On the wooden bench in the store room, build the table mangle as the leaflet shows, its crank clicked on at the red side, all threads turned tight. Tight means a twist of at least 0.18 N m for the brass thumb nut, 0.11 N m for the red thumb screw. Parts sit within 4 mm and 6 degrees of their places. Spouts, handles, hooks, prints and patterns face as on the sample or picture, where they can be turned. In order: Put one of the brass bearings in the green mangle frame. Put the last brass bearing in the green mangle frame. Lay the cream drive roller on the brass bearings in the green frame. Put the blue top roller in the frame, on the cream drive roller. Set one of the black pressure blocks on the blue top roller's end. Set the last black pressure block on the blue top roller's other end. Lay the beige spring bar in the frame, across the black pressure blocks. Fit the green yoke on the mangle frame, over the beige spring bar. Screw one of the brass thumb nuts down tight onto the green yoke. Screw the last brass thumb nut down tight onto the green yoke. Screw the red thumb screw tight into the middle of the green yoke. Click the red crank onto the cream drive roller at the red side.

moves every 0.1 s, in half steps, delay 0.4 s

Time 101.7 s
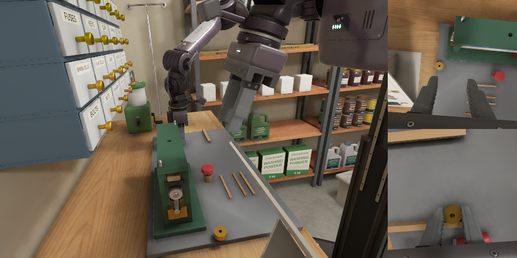C522 R485591435500600500516500401023e533480476 L514537337466594499485496599040e580460279

R503470474500466500500
R503476474500464498500
R503476472500464500500
R503476474500466500500
R503476474500464500500
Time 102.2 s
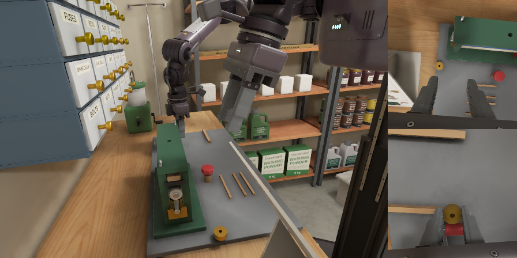C522 R485581430500600500536500407023e533474475 L514537337466594499485496599040e580460279

R503476474500464500500
R503476472500464500500
R503476474500466500500
R503476474500466500500
R503476474500464500500e496496479
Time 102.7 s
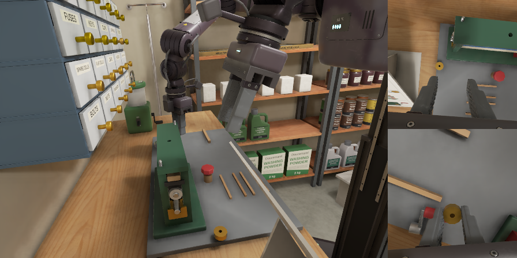C522 R485575423500600500566500425023e531470470 L514537336466594499485496599040e580460279

R503476474500464500500
R503476474500466500500
R503476474500464500500
R505476474500464500500
R503476474500466500500
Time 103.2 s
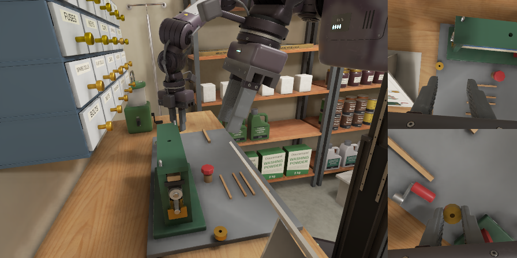C522 R485569416500600500586500449023e531467466 L514537336466594499485496599040e580460279

R503476474498466500500
R503476474498464500500
R503476476500464500500
R503476476500464502500
R503478474500464500500
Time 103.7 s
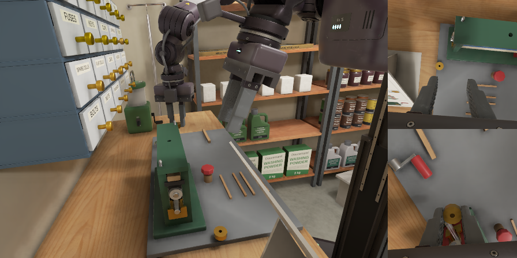C522 R485563408500600500598500481023e531462460 L514537336466594499485496599040e580460279

R503476474500466500500
R503476474500466500500
R503476476500464500500
R503476476500464500500e501500476
R505476474500466500500
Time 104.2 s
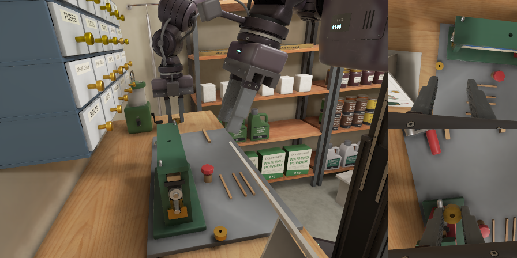C522 R485557401500600500599500516023e532457453 L514537336466594499485496599040e580460279

R503478476500466500500
R503476476500464500500
R505478476500466500500
R504490484500476502500
R501502492498484502500
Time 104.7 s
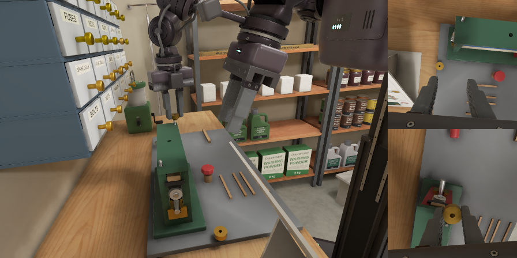C522 R485551393500600500587500549023e533454447 L514537336466594499485496599040e580460279

R502504498
hold
R504500502500500500500
hold
hold
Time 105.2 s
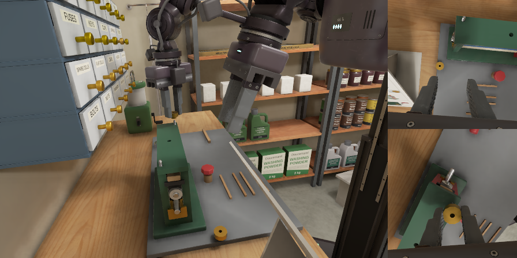C522 R485548388500600500573500568023e534451442 L514537336466594499485496599040e580460279

R502502502
R502508502502500500500
R502510504
R504510504
R504514504
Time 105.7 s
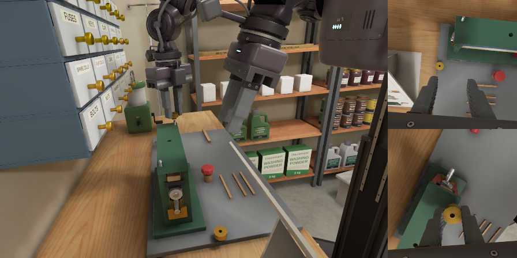C522 R485548388500600500573500568023e534452442 L514537336466594499485496599040e580460279

R504518504
R504520504
hold
hold
R504512504
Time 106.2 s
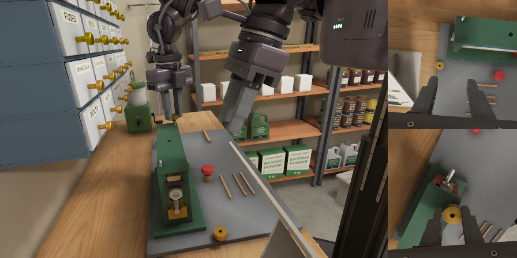C522 R485550388499600501573500568023e534452441 L514536336466594499485496599040e580460279

R504504504500500498500
R504496504
R504490504
R504488502
hold
hold
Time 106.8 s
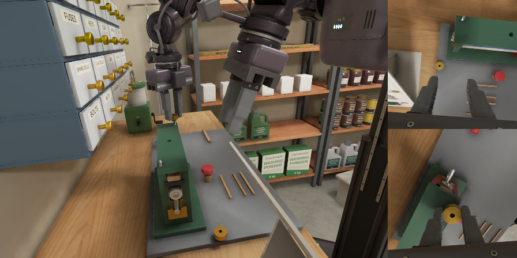C522 R485550388500600501573500568023e534453440 L514537336466594499485496599040e580460279

hold
hold
hold
R503500506
hold
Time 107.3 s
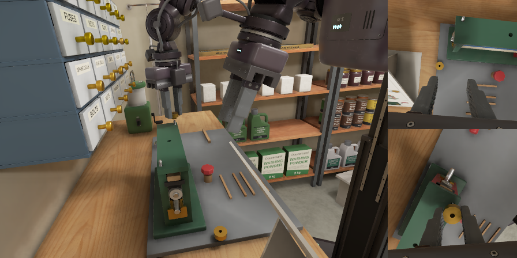C522 R485548388500600501573499568023e534452441 L514537336466594499485496599040e580460279

hold
hold
R502502502498500500500
R502508502
R504510504
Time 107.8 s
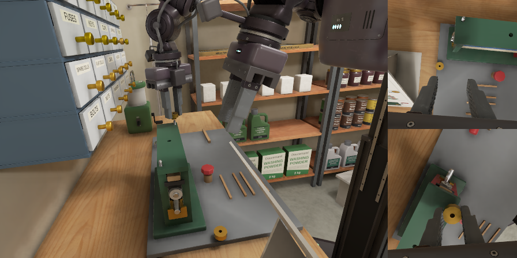C522 R485548388500600501573499568023e534452441 L514537336466594499485496599040e580460279

R504510504
R502510502500500502500
R502510502
R502506504
hold
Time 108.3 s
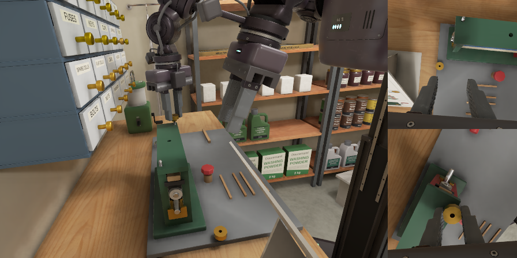C522 R485550388500600500573500568023e534452441 L514537336466594499485496599040e580460279

hold
R502504504500544500505
R502504504500588500500
R502504504498600500500
R502504504498602500500
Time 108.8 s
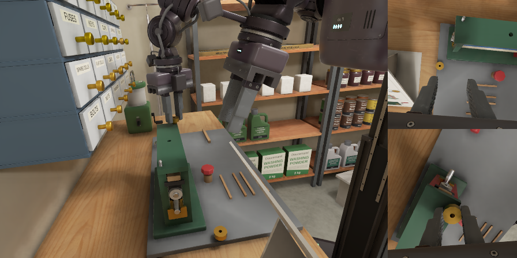C522 R485552388500600500573500568023e533453441 L514537336466594499485496599040e580460279

R502504504500604500500
R502502504500602500500
R502502504500602500500e496518500
R502502504500602500500e501502494
R502502504500602500500
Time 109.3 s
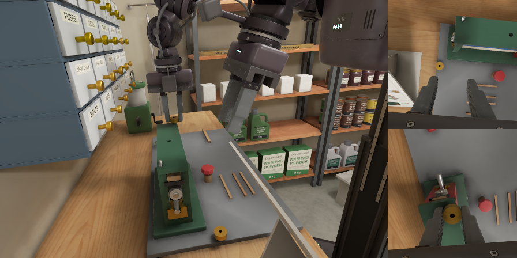C522 R485552388500600500600500494023e531459444 L514537336466594499485496599040e580460279

R502502504500604500500e499508494
R502502504498604500500e499504494
R502502502500602500500e501502494
R502502502500602500500e501502494
R502502502498602500500e498506496
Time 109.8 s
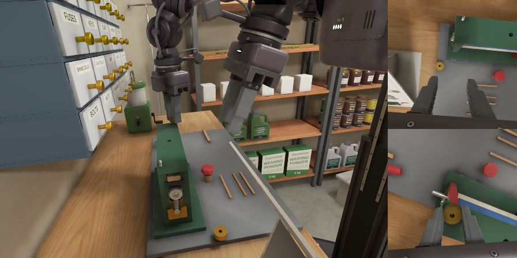C522 R485552388500600500551500414023e530462445 L514537336466594499485496599040e580460279

R502502502500602500500e500504496
R502502502500602500500e500504496
R502502502500602500500e500504496
R502502502500602500500e500504496
R502502502500604500500e500504496
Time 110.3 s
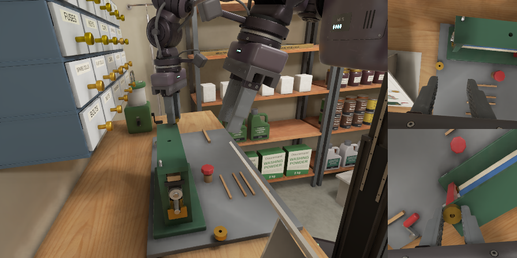C522 R485552388500600500457500410023e530462445 L514537336466594499485496599040e580460279

R502502502500602500500e500504498
R502502502500602500500e500502496
R502502502500602500500e499508494
R502502502500602500500e500504496
R502502502498602500500e498506496
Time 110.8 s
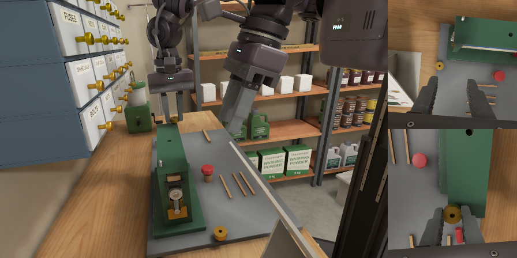C522 R485552388500600500401500485023e530462445 L514537336466594499485496599040e580460279

R502502502500602500500e499508494
R502502502500604500510e499508494
R502502502500604500509
R502502502500594500500e496520500
R502502502498558500500
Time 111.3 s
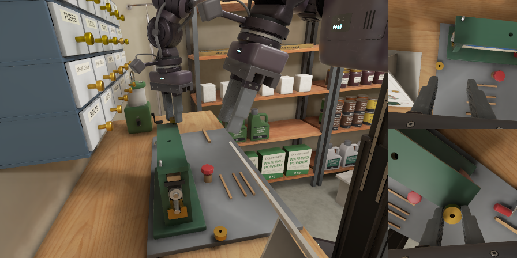C522 R485552388500600500439500579023e530462445 L514537336466594499485496599040e580460279

R502502502500522500500
hold
R504498502
hold
hold
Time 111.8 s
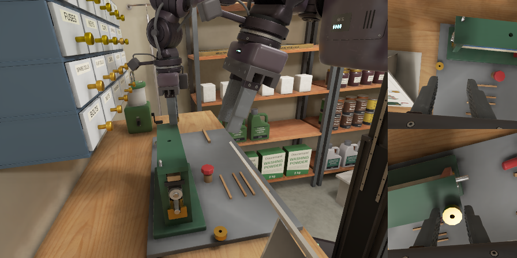C522 R485552388500600500500500600032e530465445 L514537336466594499485496599040e580460279

hold
hold
R502498502500454502500
R504498502500406502500
R504498502500392500500e507476487
R502498502500392500500
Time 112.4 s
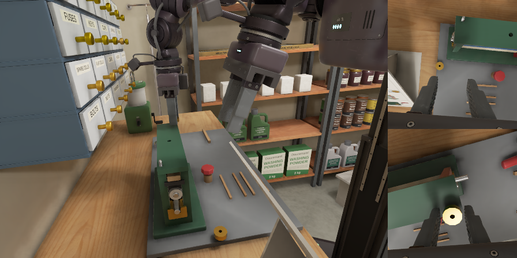C522 R485552388500600500501500600032e530465445 L514537336466594499485496599040e580460279

R502498502500392500500
R504500502500392500500e508478483
R504500502500394500500
R502498502500394500500e505488487
R502498504500392500500e501502492
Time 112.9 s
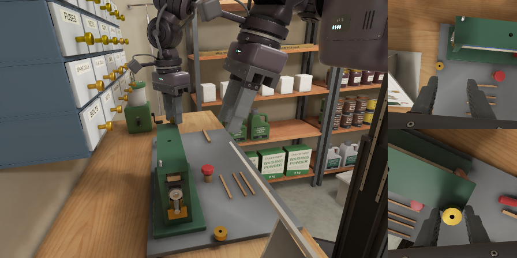C522 R485552388500600500431500572032e531460444 L514537336466594499485496599040e580460279

R502498504500392500500e498508496
R502498504500392500500
R502498502500392502500e501500494
R504498502500392502500e496510498
R504500502500392500500e498506496
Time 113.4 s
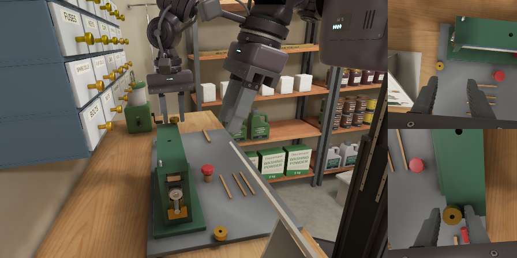C522 R485552388500600500406500467032e533455442 L514537336466594499485496599040e580460279

R504500502500392500500e501500492
R504498502500392500500e499506494
R502498502500392500500e499508494
R502500504500392500500e499506494
R502500502500392500500e499506494
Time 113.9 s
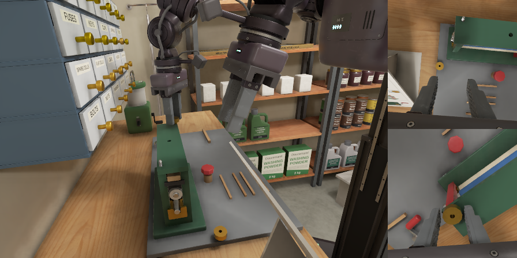C522 R485552388500600500481500402032e533454442 L514537336466594499485496599040e580460279

R504498502500392500500e499504494
R504498502500392500500e501502494
R502498504500392500500e501504494
R502500502500392500500e501504494
R502498502500392500500e501502494
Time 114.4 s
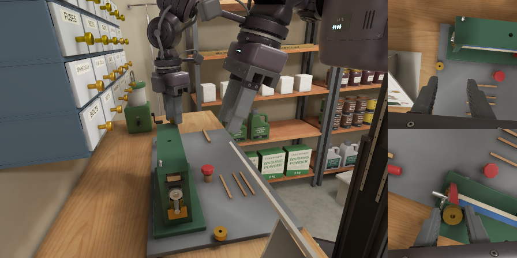C522 R485552388500600500568500427032e533455442 L514537336466594499485496599040e580460279

R504498502500392500500e501500494
R504500502500392500496
R502500502500392500500
R502498502500400500496
R504496502500440500496
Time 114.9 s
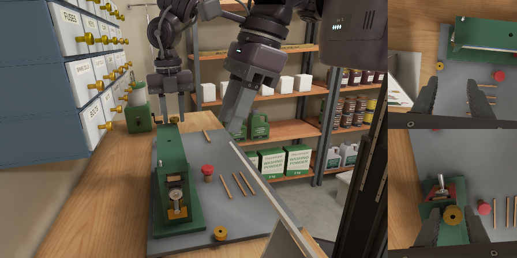C522 R485552388500600500598500522032e533454442 L514537336466594499485496599040e580460279

R504498502500480500500
R502500502498498500496
hold
R502498504500500500496
hold
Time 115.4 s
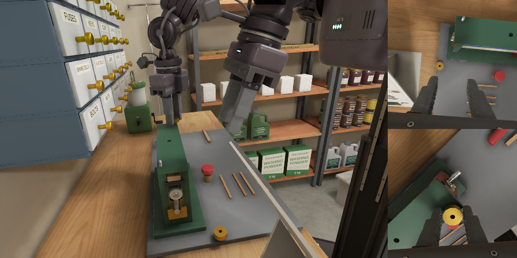C522 R485552388500600500545500589028e535449439 L514537336466594499485496599040e580460279

R502498504500500502496
R502498504500500502505
hold
hold
R502498502500546500500
